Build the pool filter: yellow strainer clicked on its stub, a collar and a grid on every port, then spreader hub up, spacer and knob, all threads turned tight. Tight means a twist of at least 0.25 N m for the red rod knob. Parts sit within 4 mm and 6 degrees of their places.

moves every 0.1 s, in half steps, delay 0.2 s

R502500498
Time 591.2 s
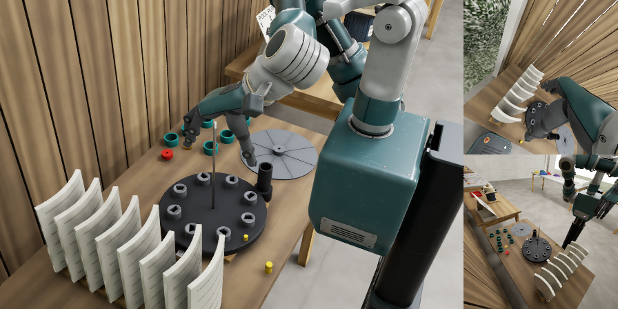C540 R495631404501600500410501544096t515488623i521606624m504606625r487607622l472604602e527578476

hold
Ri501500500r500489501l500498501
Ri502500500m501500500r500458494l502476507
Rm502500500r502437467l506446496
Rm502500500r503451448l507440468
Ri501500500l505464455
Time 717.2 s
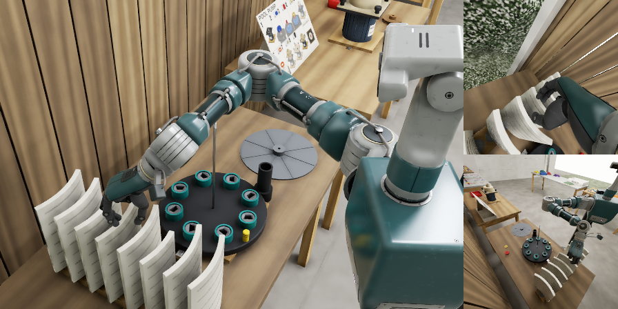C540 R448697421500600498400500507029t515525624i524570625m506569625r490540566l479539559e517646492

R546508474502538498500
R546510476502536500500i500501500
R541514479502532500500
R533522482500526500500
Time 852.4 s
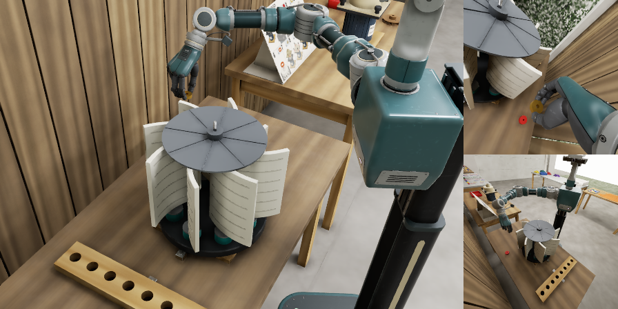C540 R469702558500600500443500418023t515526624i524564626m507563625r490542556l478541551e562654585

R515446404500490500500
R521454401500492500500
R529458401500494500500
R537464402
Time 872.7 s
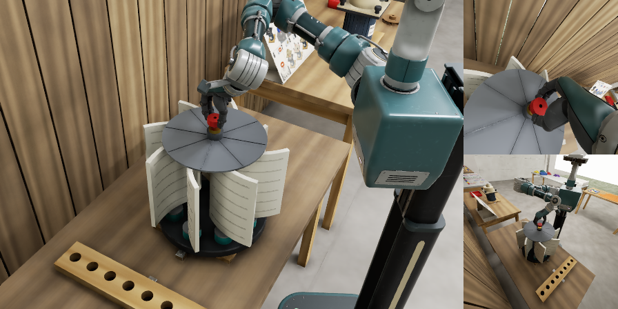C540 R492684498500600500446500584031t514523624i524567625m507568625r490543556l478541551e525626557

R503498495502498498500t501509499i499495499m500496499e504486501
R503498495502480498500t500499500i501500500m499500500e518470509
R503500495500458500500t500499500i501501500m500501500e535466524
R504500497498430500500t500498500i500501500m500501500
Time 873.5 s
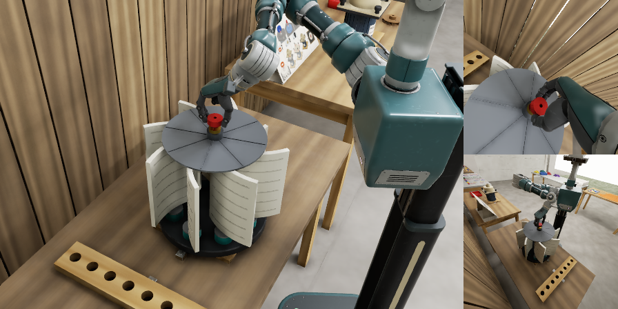C540 R492684498501600500409501542038t514520624i524571626m507573625r490543556l478541551e535623565

R502498498500398500500i500502500r500499504l501498506
R502498500498404502500t501500500l501499504e570534540
R502500498498412500500r500500502l501499504
R502500498498414500500
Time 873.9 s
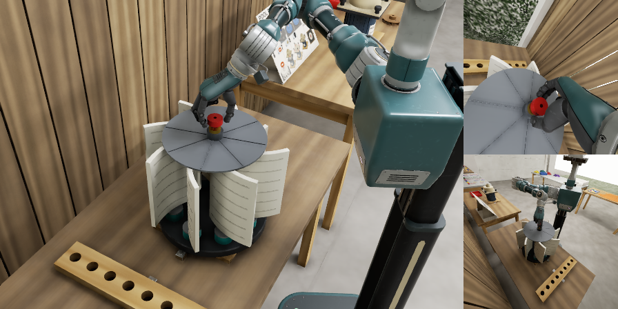C540 R492684498501600500405501469044t514517624i524576626m507576625r490541561l478539556e551633579

R500498498498414500500r500500502
R500498500500414500500r500500502e491506497
R502500498500412500500r500500502
R502500498500410500500r500500502
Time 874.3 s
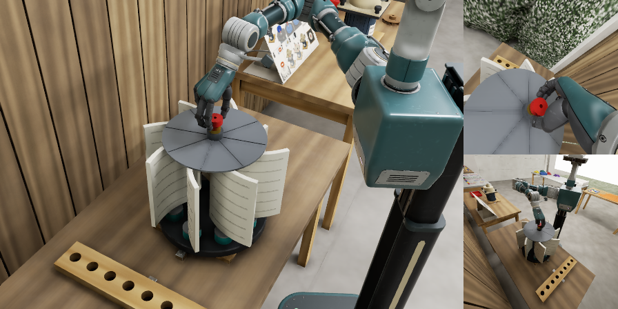C540 R492684498500600499441500419044t515517624i524576626m507576625r490541563l479539559e557637582

R502500498500406500500e446500473
R502498498500400500500r500499501
R503498495500396500500
R503500495500396500500
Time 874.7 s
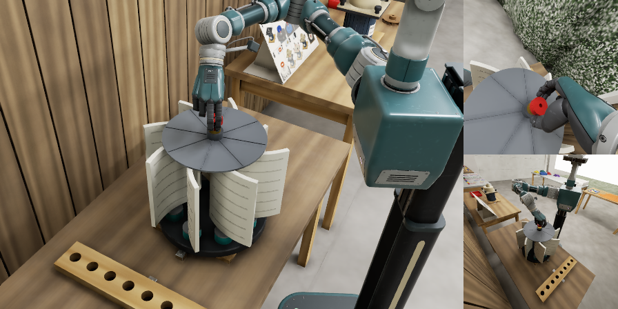C540 R492684498501600500504500400044t515517624i524576626m507576625r490541565l479539559e549637579

R504500497500398500500e427496442
R504500497500400500500
R502498498500412500500
R502498498502428500500
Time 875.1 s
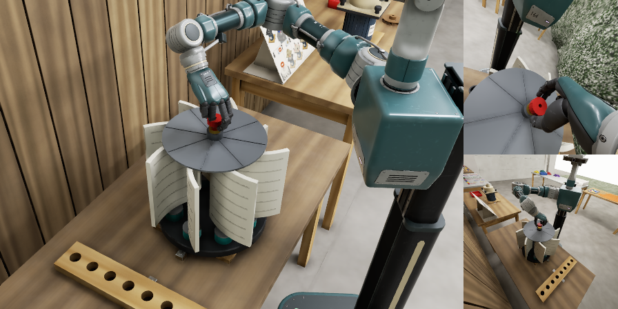C540 R492684498501600499571499430044t515517624i524576626m507576625r490540566l479539559e533637568

R502500500502458502500e477494474
hold
R504498499500498500500
hold
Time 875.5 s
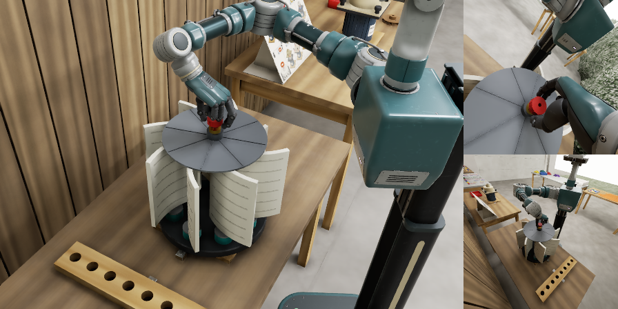C540 R492684498501600500594499466044t515517624i524576626m507576625r490540566l479539559e524637559

hold
R504500497
R504500499
R504500501
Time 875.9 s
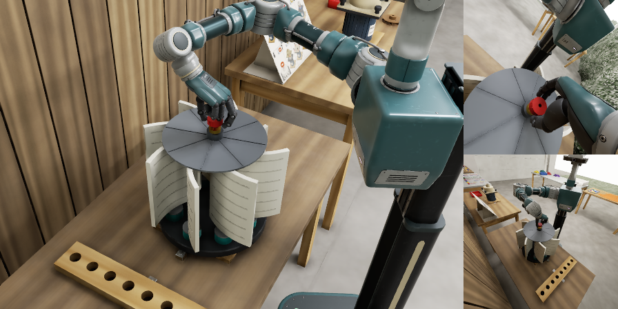C540 R492684498501600499594499466044t515517624i524576626m507576625r490540566l479539559e524636559

hold
hold
hold
R502498498502504500500t500505500i500494500m500495500
R502498498502512500500
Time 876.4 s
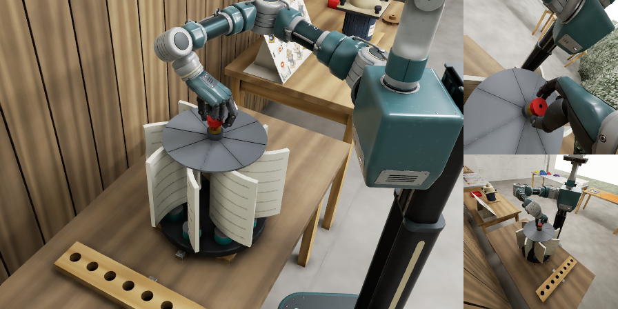C540 R493684499501600499594499466044t515517624i524576626m507576625r490540566l479539559e525637560

R502498498500528502500i500494500m500495500
R504500497500546502500t500504500i500494500m500495500
R504500499500570500500t500499500i500498500m500494500e542504543
R502500500500590500500t502508499i499496499m500497499r500500499
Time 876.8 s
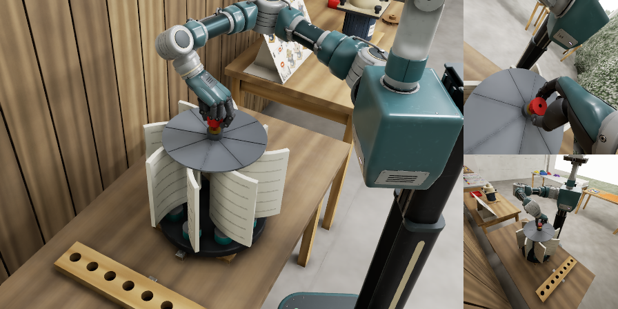C540 R492684498501600500588500453035t515521624i524570626m507571626r490540566l479539559e526637561

R502500500500600500500t503518496i499492498m499494497r500500497l500500498e572502560
R502500500500602502500t504526493i498489496m499490495l501500497
R502500500500602502500i498488497r500500497
R502498500498602502500t505524493i498486496m500488496r500500497l501501497e577496543
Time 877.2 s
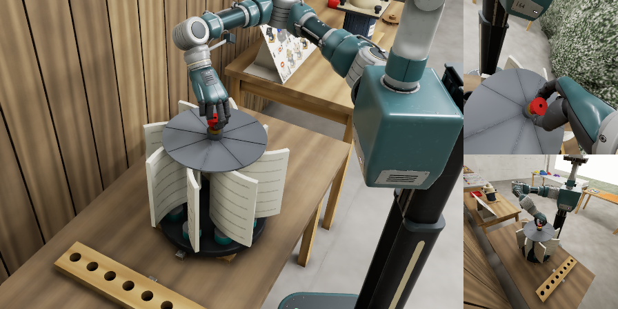C540 R492684499501600500541500409032t514523624i524568626m506570625r490540564l479539558e537637571

R502498500498600502500r500500497
R502498498500598500500r500500497l500500498
R504498497500594500500t504523494r500501497l500500498
R504498499500588502500
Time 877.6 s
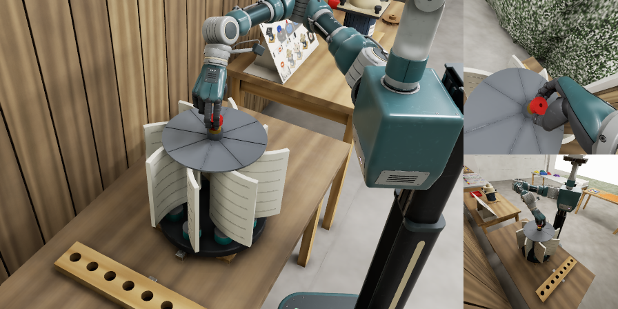C540 R492684499501600500470500405031t514524624i524569625m506570625r490540560l479540555e552637580

R504498499500586502500e515486503
R502500498502586502500r500501498l500501498
R502500498502586500500
R502500500502592500500e453486478
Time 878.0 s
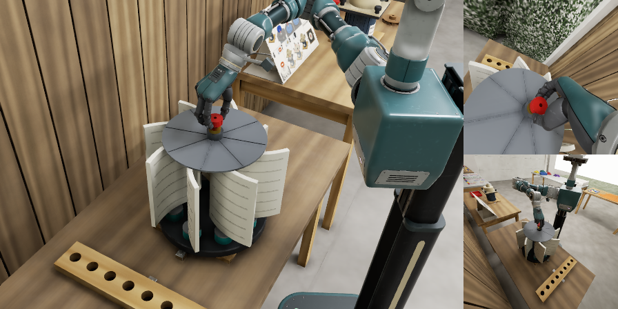C540 R492684499501600499419500441031t514524624i524569626m506570625r490541558l479540553e558635583

R502500500502598502500r499501499l500501499
R502498498502602502500
R502498498502604500500e415452432
R502498498500602500500e421448421
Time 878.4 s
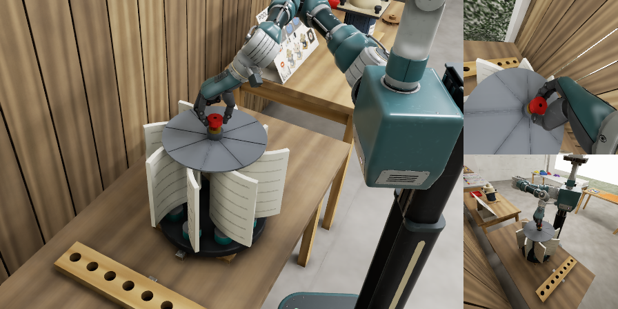C540 R492684499501600499400501505031t515524624i524569626m507569625r490542556l478541551e549631577

R502498500502598502500
R502498500502584502500e449460430
R502498498502566500500e471450442
R502498500500536500500
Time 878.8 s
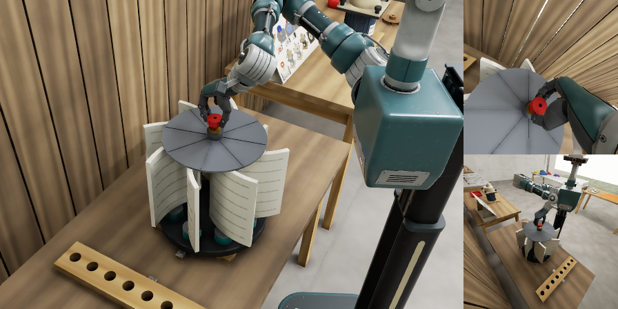C540 R492684499500600500428500570031t515523624i524569625m507569625r490542556l478542551e532622562

R502498500500512500500
hold
hold
Rt502518496i499490498m500493498r500501500
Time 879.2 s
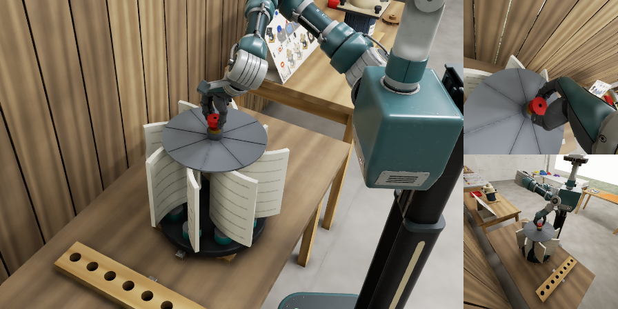C540 R492684499501600500446500584031t516523624i524568625m506568625r490542556l478542551e528615554

R502496498500496500500t500505499i500497499m500498499r500501500
R502498498500480500500t500499500i500501500m500501500r500499500
R502498498500458502500t500499500i499501500m500501500r500499500e526502530
R502498498500430502500t500499500i500502500m500502500
R502500498500408500500t500498500i500502500m500502500
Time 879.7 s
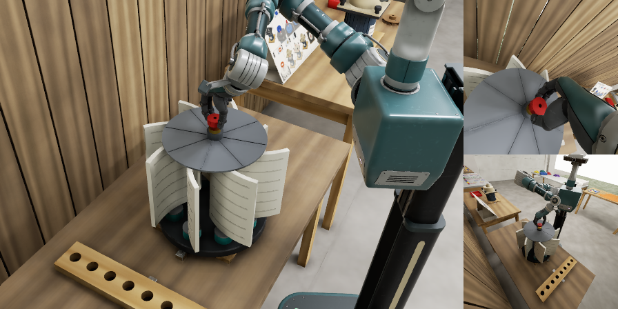C540 R492684499501600500441501581033t516521625i525569626m506569625r490542556l478542551e529616555

R504500497500398500500t500495500i500506500m500506500r500500502l500499501e578540586
R504500497500398500500t499496500m500505500l501497503
R504500497500400500500t499499500r500499506l501498505
R504500497498402500500r500499504
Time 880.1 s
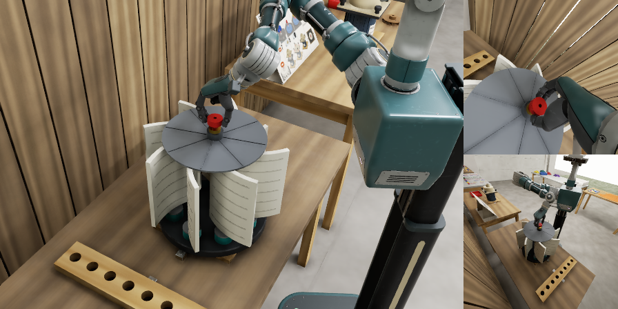C540 R492684499501600500406501533040t516518625i524573626m507573626r490542556l478541551e541620569

R502498498498406500500i500499500e567542543
R502498498498410500500t500501500r500500502l500501503
R501498496498414500500l500500504
R499500496498416500500r500500502
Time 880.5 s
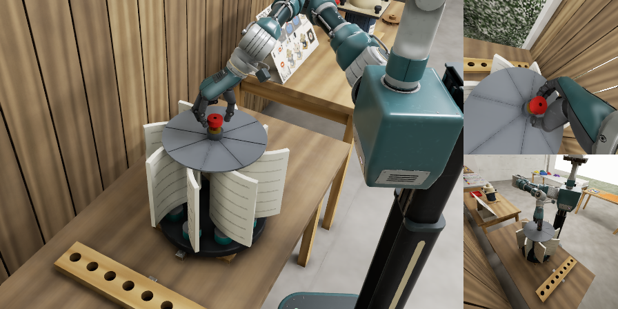C540 R493684499501600501407501463045t515517625i524576626m507576625r490541561l479539556e555630580

R500500498498416500500r500500502
R502500498500412500500r500500502e473532495
R504498497500406502500r500500502
R504500497500400500500
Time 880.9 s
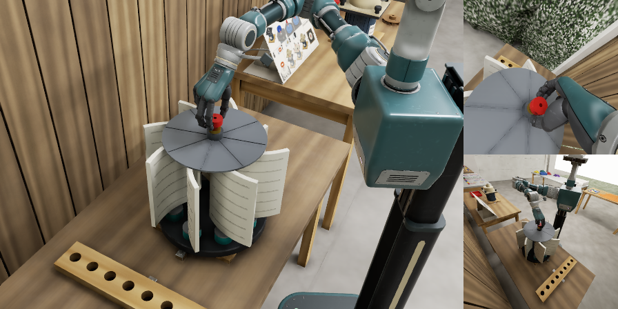C540 R492684499501600500445500416044t515517625i524575626m507576625r490540564l478539559e557634582

R502498498498396500500
R501500496500396500500
R502500498500396500500e423498447
R504500497500396500500
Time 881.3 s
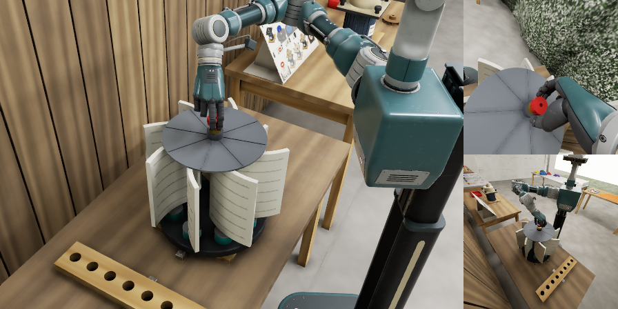C540 R492684499501600500513500401044t515518625i524575626m507576625r490540566l478539560e545639577

R504498497500398500500e435490442
R504500497502412500500
R502498498502430502500e460488456
R502500500502458502500
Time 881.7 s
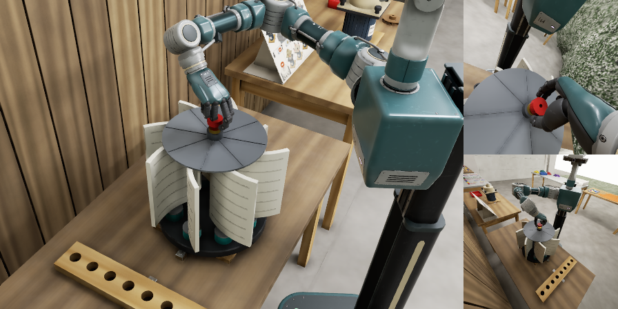C540 R492684499501600499577498437044t515518625i524575626m507576625r490540566l478539560e530638566

hold
R504500499
hold
hold
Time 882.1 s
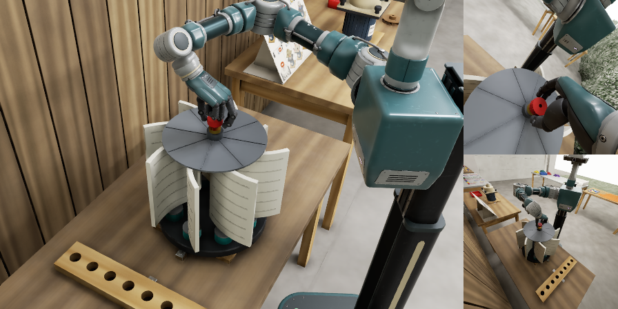C540 R492684499501600500594499466044t515518625i524575626m507576625r490540566l478539560e525637560

hold
R502498498500504500500t500506500i500494500m500495500
R502498498500512500500
R502500498500528500500t500505500i500494500m500495500
R504500497500546500500t500499500i500493500m500494500
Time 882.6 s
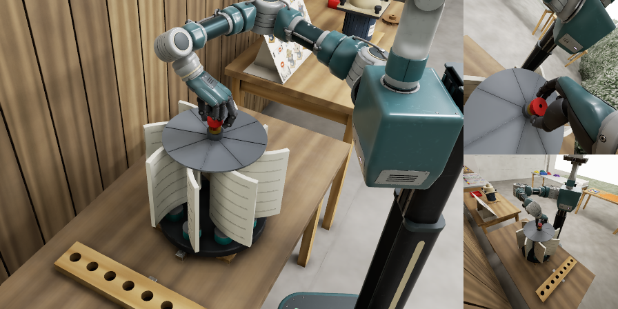C540 R492684499501600500594499465041t515519625i524574626m507575626r490540566l478539560e525637560

R504500499500570500500i499498500e542498541
R502500498500590502500t501507499i499497499m500498499
R500500498500600502500t501517496i498493497m499494497r500500498l501500498
R500500498500602500500t502524494i498488497m499490496r500500497
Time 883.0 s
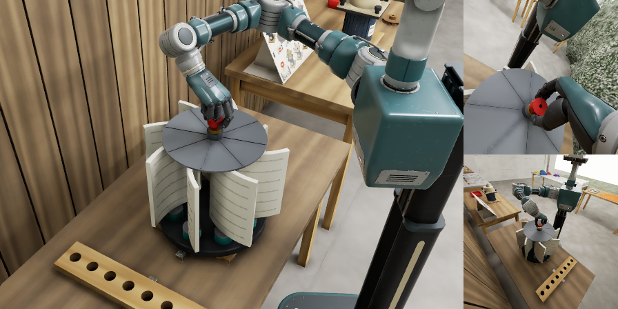C540 R493684499501600500577499437034t515520625i524568626m507569626r490540566l478539560e530637565

R500498498500602500500t502524493i498487496m499488495r500500497l501500497e576496550
R500498498500602502500i498486496m500487495r500500497
R500498498500600502500r500500497l501500497
R500498500498598502500r500500497
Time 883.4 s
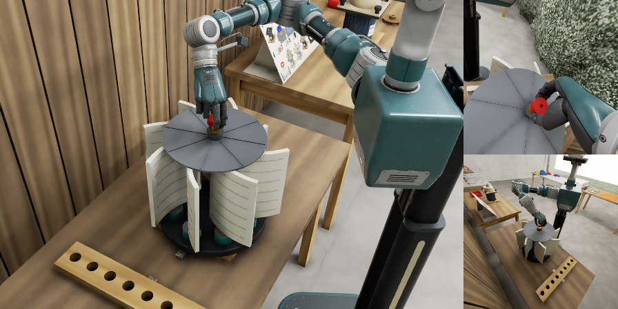C540 R493684499502600500515500401030t515524624i524568626m506570625r490540563l479539557e545637576

R500498500500592502500t501523493r500500497l500500498
R500498500500588502500r500501497l500500498e530488511
R500498500500586502500
R500498500500586502500r500501498l500501498
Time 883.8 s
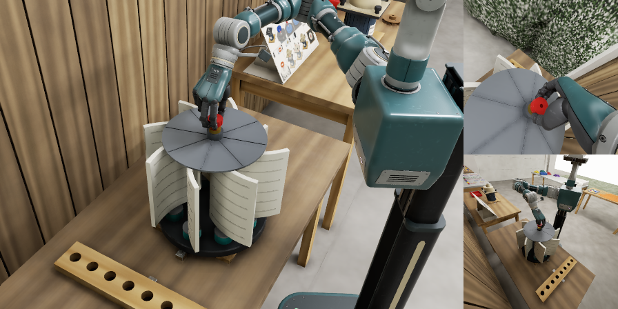C540 R493684498501600499447500415030t515524624i524568625m506570625r490540560l479539554e556637582

R500498502502586500500
R500498502502592500500e453482474
R500498502502600500500m499487496r499501499l500501499
R502498502502604500500
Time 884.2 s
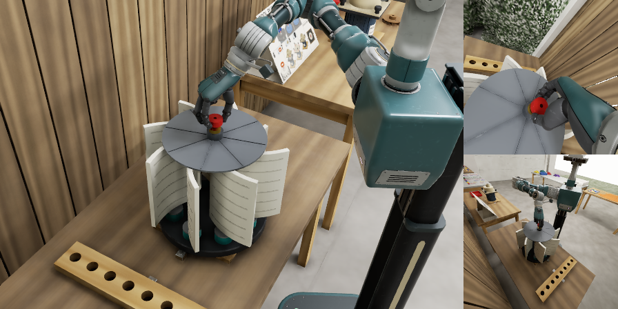C540 R492684498501600499408500461030t515524624i524568625m507570625r491541557l479540552e556633581

R502498502502604500500e414452430
R502498502502602500500e419448419
R502498502504598499500
R504498501504586499500e447458430
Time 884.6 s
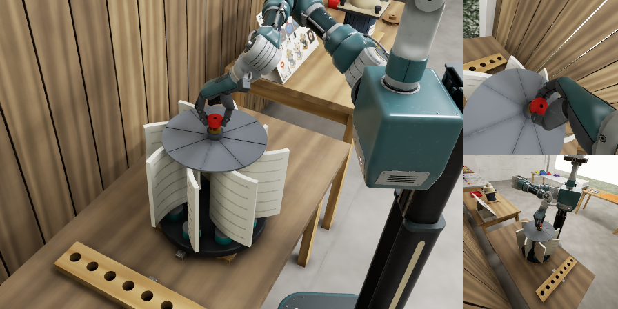C540 R492684498501600498405501533030t516524624i524568625m506569625r490542556l478541551e540626570

R504498499502566500500e469452440
R506496499502536500500
hold
Rt499524493m500489496r500501499l500501500
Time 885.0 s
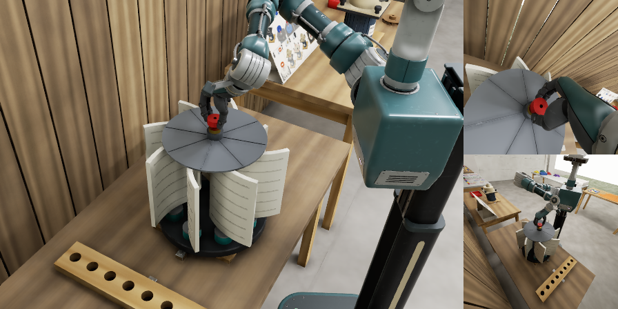C540 R492685498500600500442500581030t516523624i524567625m506569625r490542556l478541551e528617556

hold
Rt499517496i499491498m500492497r500501500
Rt500505499i500497499m500498499r500499500l500499500
R506496499500496498500t500499500i500501500m500501500e507494503
R504498499500478498500t500499500i499501500
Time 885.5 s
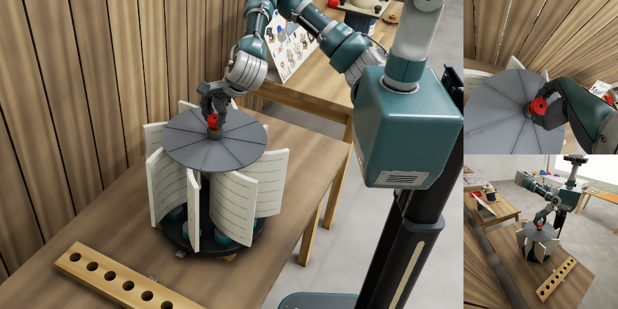C540 R492684498500600500446500584031t516523624i524567626m506569625r490543556l478542551e527615554

R504498499500454500500t499498500i499501500m500501500
R504500499500426500500t499498500i500502500m500502500
R502500498500406500500t499495500i500507500m500506500r500499502l501500501e565530578
R502500498500398500500t499496500m500505500r500499504l501499504
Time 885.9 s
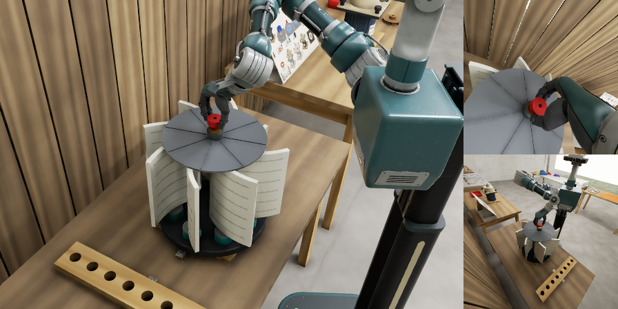C540 R492684499500600500429500570036t517520625i524570626m506571625r490542556l478541551e530615557

R503500495500396500500t499499500i500504500r500499507l501499503
R503500495500396500500l501499505e586554572
R501498496498400502500r500499503
R502498498498406502500r500500502l500499504
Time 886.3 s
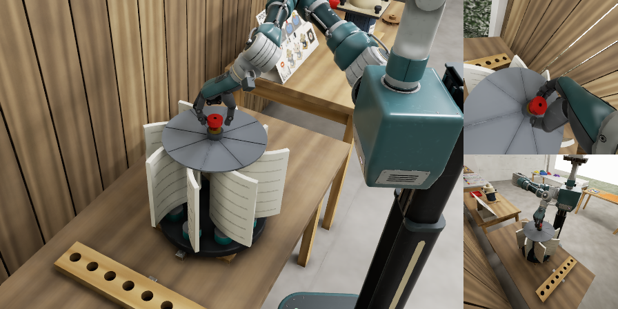C540 R493685499501600500400501505045t515517625i524576626m506576626r490540561l478540554e545623573

R502500498498410500500r500500502l500500502
R502498498498412500500r500500502l500500502
R500498498498416502500r500500502e509512505
R500498498498416502500e492518499
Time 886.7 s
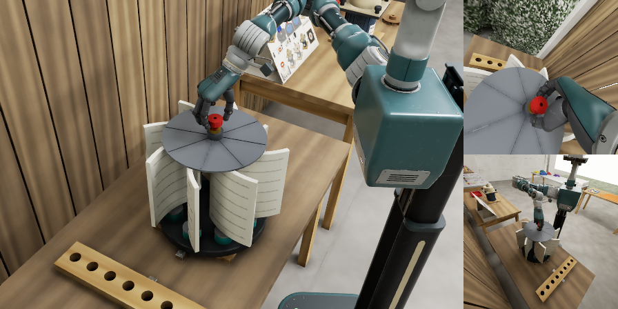C540 R493685499501600500419501441044t515517625i524576626m506576626r490540565l478539559e557632582

R500498498500410500500e471536495
R502500498500404500500
R502500498500400500500
R503498495500398500500
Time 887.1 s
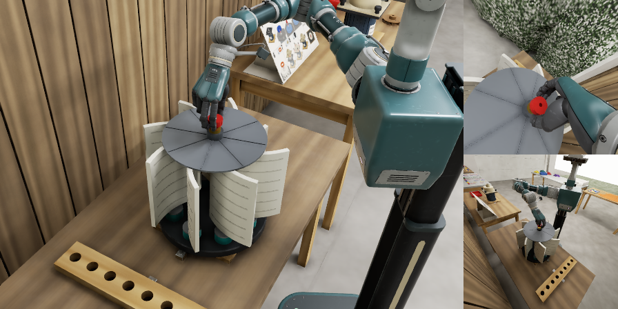C540 R492684499501600500470500405044t515517625i524576626m506576626r490540566l478539560e555636581

R503498495500396500500
R504500497500396500500e428498450
R504500497500396500500
R504498497500400500500e435488441
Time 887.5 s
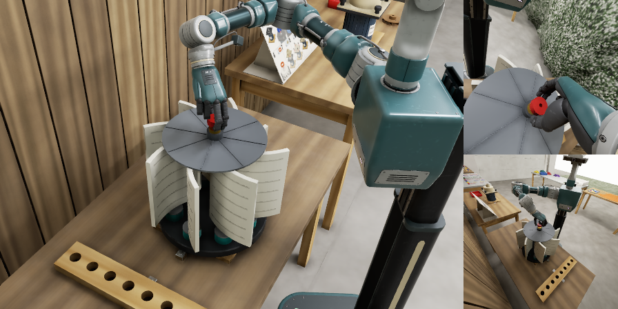C540 R492684499501600500542499409044t515517625i524576626m506576626r490540566l478539560e541639574

R502500498502414500500
R502498500502432502500e462488458
R504500499502460502500
hold
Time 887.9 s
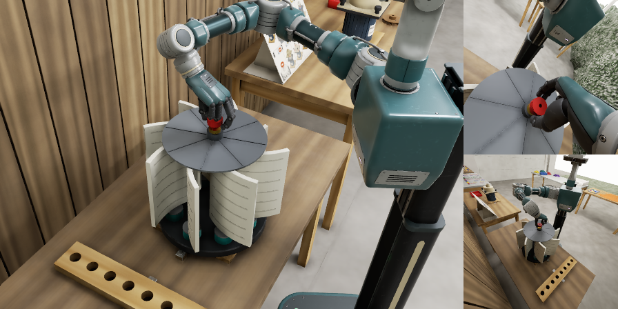C540 R492684498501600500590499456044t515517625i524576626m506576626r490540566l478539560e527637563

hold
hold
R502500498500506500500t500503500i500496500m500497500
R502500498500512500500t500506500i500494500m500494500
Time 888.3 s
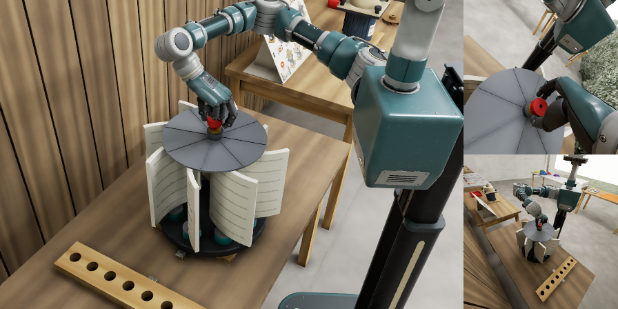C540 R493684499500600500594500466044t515517625i524576626m506576626r490540566l478539560e525636560

R502498498500528500500i500494500
R502498498500546500500t500505500i500493500m500494500
R502500498500570500500t500499500i499493500m500499500e542504543
R502500498500590500500t501509498i499495499m500495498r500500499l500500499
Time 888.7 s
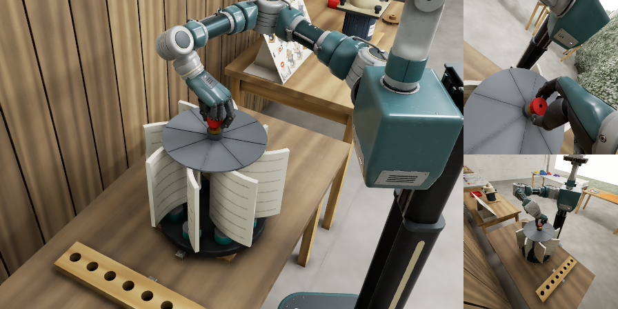C540 R492684499501600500588499453035t515521625i524571626m506572626r490540566l478539560e526637561

R502500500500600500500t503519495i498492497m500492496r500500497l501500497e569502559
R500500500500602502500t504527492i498489496m499489496
R502498498500602502500t505525493r500500497l501501497e578498551
R502498498500602502500t504523493i498487496r500500497
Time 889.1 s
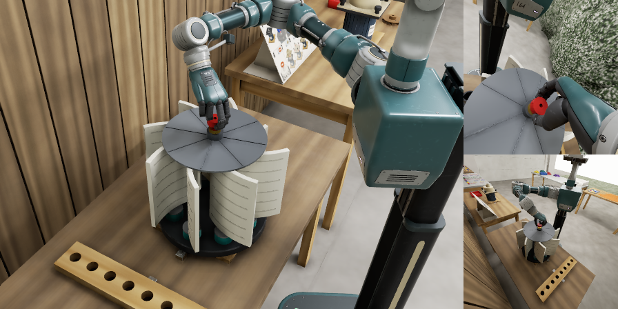C540 R492685499501600500542500409032t514523624i524569626m506570625r490540564l479539558e537637571

R502498498498598502500r500500497l500500498
R502498498498594502500r500500497l500500498e557494526
R502498498500590500500
R501498496500588500500t503522494r500501497l500501498
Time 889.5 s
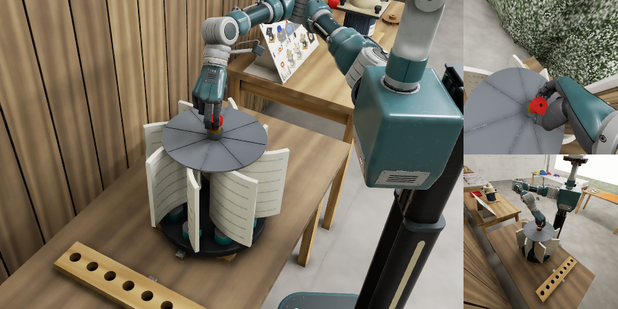C540 R492685499501600500471500404031t515524624i524569625m505570625r490540561l479540555e552637580

R499498496500586500500
R500498498500586500500
R500498498500588500500r500501499l500501498
R500498498500592502500
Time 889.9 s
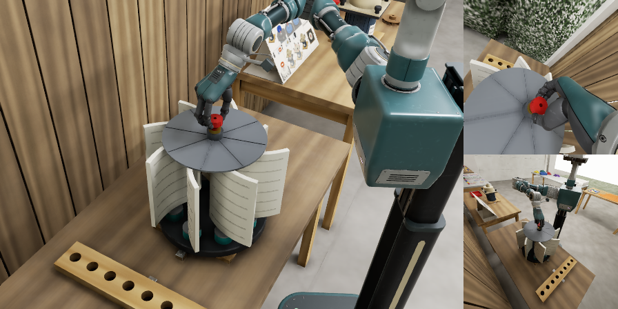C540 R492685499501600499420500440031t515524624i524569625m505569625r490541558l478541553e557635582

R500498498500598502500
R499498496500602500500t503523493i498487497r499501499
R497498496500604500500e414456430
R497498496502604500500e417450421
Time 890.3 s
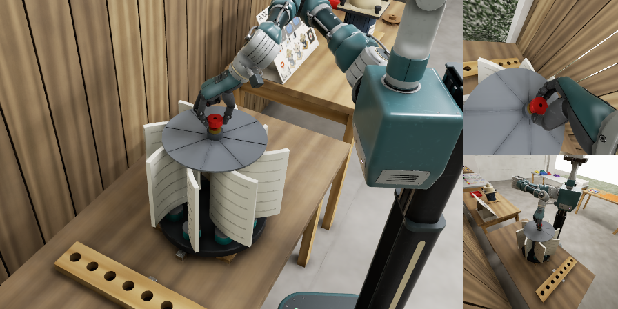C540 R492685498500600499400500503031t515523624i524569625m505569625r490541557l478542551e549630577

R500498498502600500500
R500498498502586500500e447462430
R500498498500568500500e471450440
R500496498500540500500
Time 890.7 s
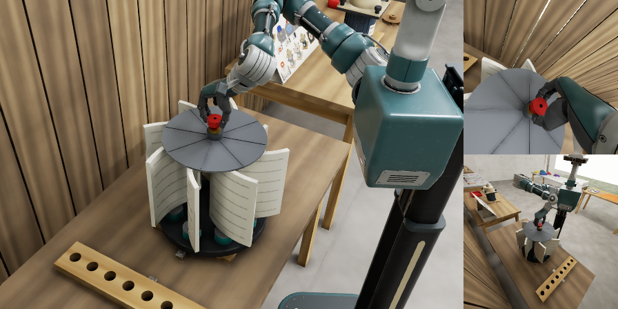C540 R492685498500600500427500569031t514523624i523568625m505568625r490542556l478542551e532622562

hold
hold
Rt504519496i499492498m501493498r500501500
R500496498500498500500t501507499i500497499m500498499
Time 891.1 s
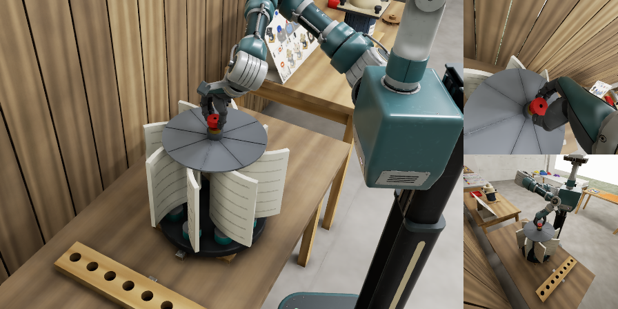C540 R492685498500600500446500584031t513523624i523568625m505569625r490542556l478542551e527615554

R500496498500480500500t500499500i500501500m500501500r500499500
R502498498500458498500t500499500r500499500e526502532
R502500498500430498500t500499500i500502500m500502500
R504500497500410498500t500499500i500503500m500502500e564526576
R504500499500400500500t500496500i500506500m500505500r500500501l500499501
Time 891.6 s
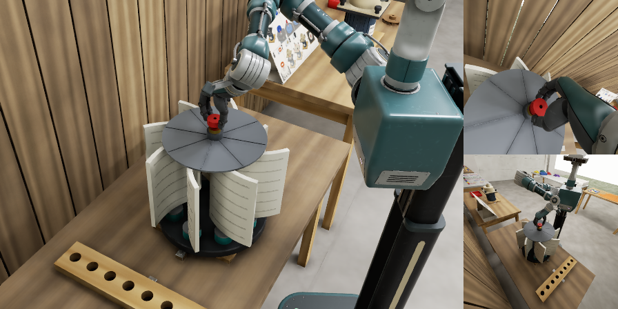C540 R492684499500600500434500575035t514520624i524569625m505570625r490542556l478542551e530615557

R504500499498396500500r500498503e588550584
R504500497498398500500t501498500m501503500r500499506l501498505
R504500497498400500500t501501500l501499504
R504500497500406500500r500500503l501498504
